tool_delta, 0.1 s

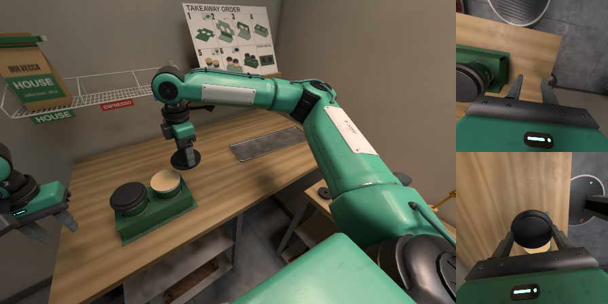R -133 325 387, 1 100 0, 55 0 -84, 80. L -392 382 174, 2 100 -5, -85 -1 -53, 39. Base. Camera 516, 0 63 77, 100 0 0

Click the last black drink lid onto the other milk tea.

R445503504500499500498 L500500500 B500500500
